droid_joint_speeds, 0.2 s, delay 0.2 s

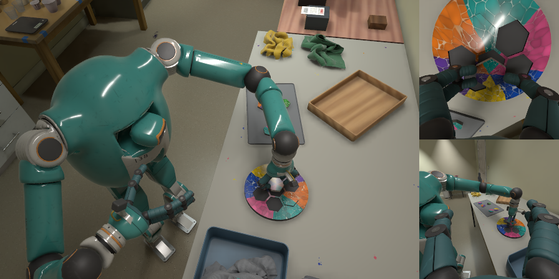R joints 39 43 8 115 124 -75 51, 378 -124 343, -5 100 -7, 100 5 4, 126, tips 0 -75 146, 12 74 147, -12 74 147. L joints 71 48 -53 85 -106 95 -72, 526 201 39, 0 1 -100, -50 -87 -1, 42, tips 0 32 130, 12 -27 131, -12 -27 131. Torso joints 475. Base. Camera 705 -303 937, -43 45 -78, 78 62 -6

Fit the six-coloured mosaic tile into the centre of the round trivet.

[0.00, 0.00, 0.00, 0.00, 0.00, 0.00, 0.00, 0.00, 0.000, 0.000, 0.000, 0.000, 0.000, 0.000, 0.000, 0.000, 0.000, 0.00, 0.00, 0.00, -0.01, 0.00, -0.02, -0.04, 0.78, 0.000, 0.000, 0.000, 0.000, 0.000, 0.000, 0.000, 0.000, 0.000, 0.000, 0.000, 0.000, 0.00]
